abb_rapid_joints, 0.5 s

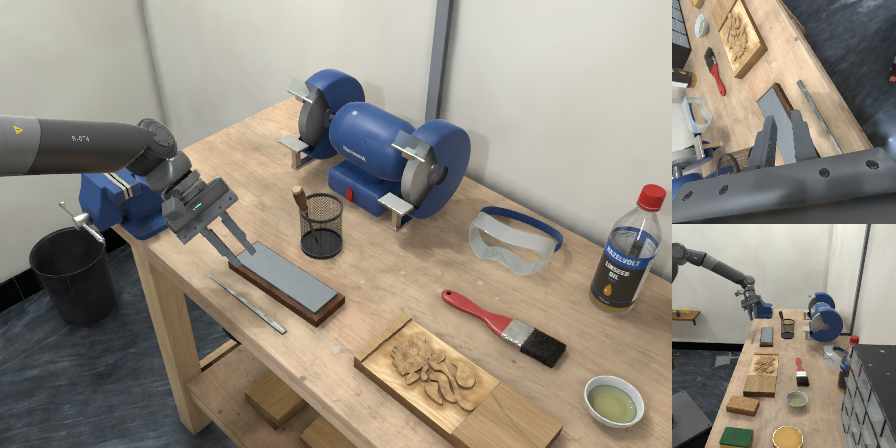R joints -13 35 -43 94 -24 63 -34, 547 -315 124, -31 -62 -72, -46 76 -46, 20. Camera -214 -467 847, 76 0 -66, 0 -100 0
MoveAbsJ [-13.0,35.2,-42.7,94.3,-24.0,62.5,-34.3], vmax, fine, tool0;
g_MoveTo 20.5;

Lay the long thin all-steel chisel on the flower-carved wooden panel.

MoveAbsJ [-4.8,43.4,-34.0,90.1,-25.4,71.3,-59.2], vmax, fine, tool0;
